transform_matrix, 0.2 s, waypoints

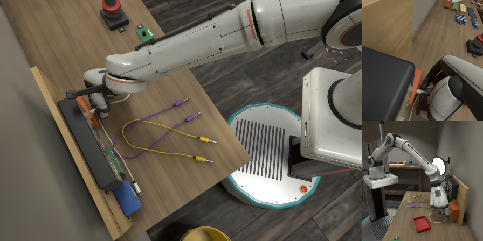R 837 179 43, 12 40 -91, 64 -73 -24, 1, tips 21 50 154, 26 81 158, 9 64 89, -14 61 79, -31 60 72. Base. Camera 574 399 745, -1 -34 -94, -97 -21 9
matrix: 0.762 0.637 0.116 0.837 0.552 -0.732 0.399 0.179 0.339 -0.240 -0.910 0.043; gripper: 0.001; thumb: 0.021 0.050 0.154; index: 0.026 0.081 0.158; middle: 0.009 0.064 0.089; ring: -0.014 0.061 0.079; little: -0.031 0.060 0.072
base: 0.000 0.000 0.000

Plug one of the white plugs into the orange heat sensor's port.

matrix: 0.767 0.630 0.122 0.822 0.545 -0.740 0.395 0.164 0.339 -0.236 -0.911 0.064; gripper: 0.014; thumb: 0.023 0.042 0.154; index: 0.025 0.091 0.156; middle: 0.009 0.064 0.101; ring: -0.014 0.058 0.091; little: -0.030 0.057 0.080
